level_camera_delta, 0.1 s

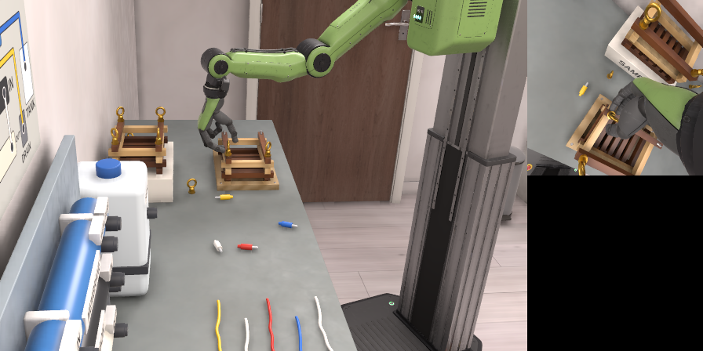R -69 657 1560, 59 80 9, -80 60 -9, 27, tips 15 26 124, 24 68 125, 6 68 125, -10 40 66. Base. Camera 784, 2 43 90, 100 -5 0

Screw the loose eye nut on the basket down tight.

R499500500500500500500t500499500i500501500r500500500
